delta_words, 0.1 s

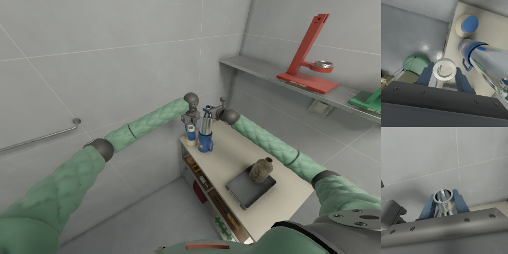R 113 494 712, -50 29 81, 85 0 53, 40. L 2 578 607, 0 100 0, 85 0 53, 50. Base. Camera 915, 0 68 73, 100 0 0

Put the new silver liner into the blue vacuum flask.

R right 1 down 43 tipaway 0 close 6 L right 0 close 4 B500500500
